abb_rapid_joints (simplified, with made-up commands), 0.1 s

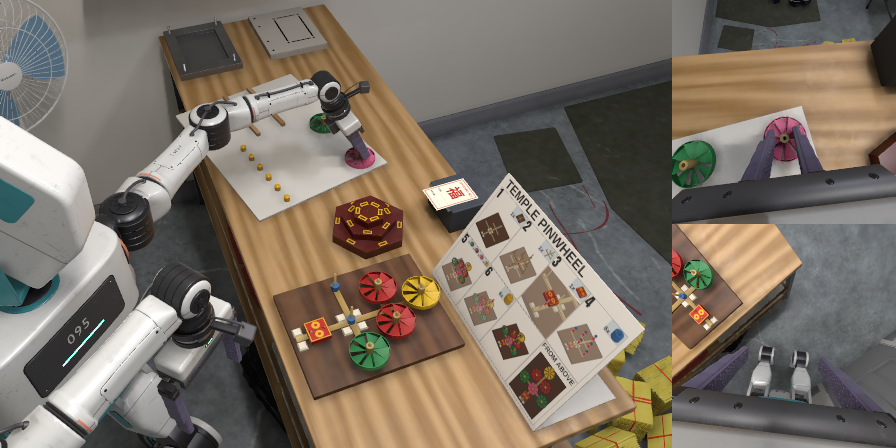R joints 121 7 -87 86 -59 98 -98, 372 32 236, 0 0 -100, 0 -100 0, 128. L joints 85 97 -88 42 93 -65 -2, 251 891 41, 25 32 -91, 80 -61 0, 32. Torso joints 257. Base. Camera 782 -336 1160, -31 62 -73, 90 44 0
T_ROB_R: MoveAbsJ [121.2,7.0,-87.1,86.3,-59.3,98.0,-97.7], v10, fine, tool0;
T_ROB_R: g_MoveTo 128.0;
T_ROB_L: MoveAbsJ [85.1,97.2,-87.8,42.4,93.3,-64.8,-2.4], v10, fine, tool0;
T_ROB_L: g_MoveTo 32.5;
Set_torso [257.1];
Set_base [0.0,0.0,0.0];

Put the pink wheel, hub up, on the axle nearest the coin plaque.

T_ROB_L: g_MoveTo 0.5;
